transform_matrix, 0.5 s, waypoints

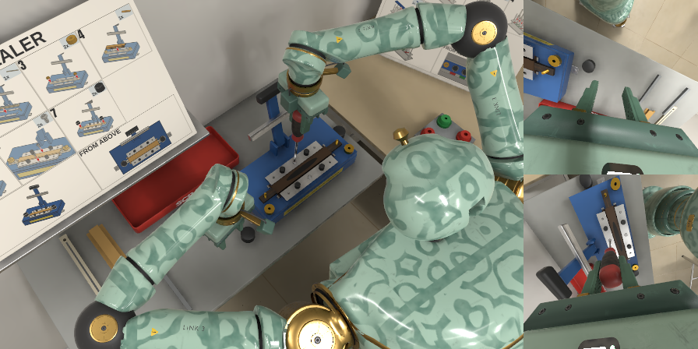R 466 -20 233, -2 0 -100, -100 -2 2, 29. L 359 231 142, 0 0 -100, -28 96 0, 44. Base. Camera 1 392 1096, 41 -27 -87, -55 -83 1
right matrix: 0.017 -1.000 -0.021 0.466 -1.000 -0.017 0.003 -0.020 -0.004 0.021 -1.000 0.233; gripper: 0.029
left matrix: -0.959 -0.284 0.005 0.359 -0.284 0.959 0.002 0.231 -0.005 0.001 -1.000 0.142; gripper: 0.044
base: 0.000 0.000 0.000

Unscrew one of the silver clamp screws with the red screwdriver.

right matrix: 0.123 -0.992 -0.028 0.466 -0.992 -0.123 -0.003 -0.019 0.000 0.028 -1.000 0.228; gripper: 0.000
left matrix: -0.959 -0.284 0.005 0.359 -0.284 0.959 0.002 0.231 -0.006 0.001 -1.000 0.142
